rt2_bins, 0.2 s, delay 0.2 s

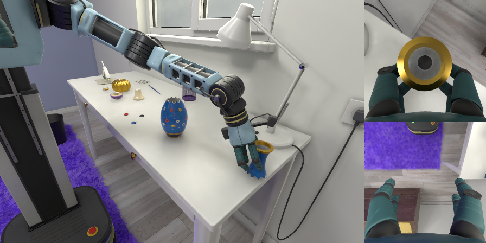R 554 27 366, 0 0 -100, 0 100 0, 112, tips 19 -66 131, 19 66 131, -19 66 131, -19 -66 131. L 634 520 34, 37 24 -90, 54 -84 0, 31, tips 18 23 131, 19 -24 131, -19 -16 129, -19 17 129. Camera 817 103 371, -68 57 -46, 64 77 2

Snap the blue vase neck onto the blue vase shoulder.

0 128 128 128 128 128 128 0 128 128 128 128 128 128 128 128 128 128 128 128 128 128 147 128 128 128 220 128 130 129 128 124 129 128 124 129 128 132 129
